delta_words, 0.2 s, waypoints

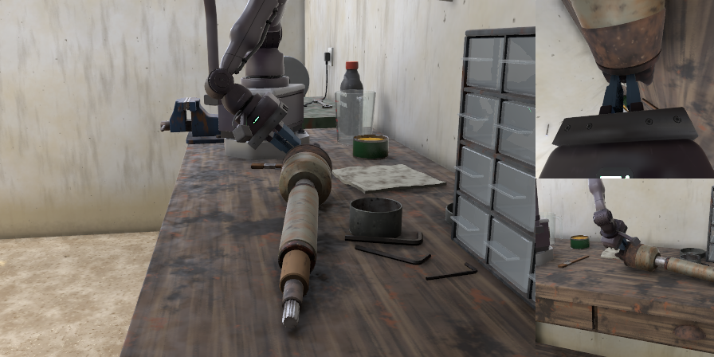R 42 194 1011, 75 66 0, -66 74 12, 9. Camera 1169, -1 25 97, 100 2 0

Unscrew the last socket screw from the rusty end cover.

R right 5 up 3 tipaway 3 ccw 3 tipleft 34 close 9
